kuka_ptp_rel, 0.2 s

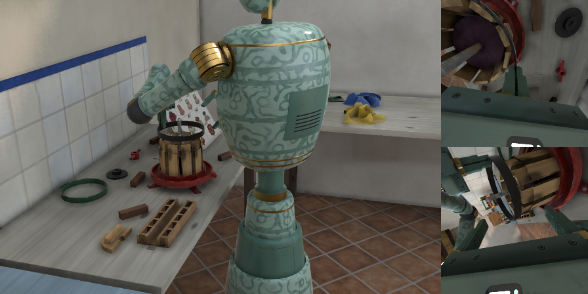R joints 42 37 -63 106 -95 57 18, 363 5 248, -12 88 -46, 4 -46 -89, 110. L joints 50 31 -50 99 106 -136 28, 454 181 224, 0 0 -100, 96 30 0, 2. Torso joints 451. Base. Camera -1166 1125 821, 74 -57 -35, -61 -79 -2

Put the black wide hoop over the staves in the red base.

R: PTP_REL {A1 -3.87, A2 0.32, A3 0.84, A4 0.67, A5 -1.27, A6 -5.65, A7 2.67}
L: PTP_REL {A1 -0.26, A2 0.00, A3 0.01, A4 0.02, A5 -0.42, A6 0.27, A7 -0.25}
L: GRIP(0.0)
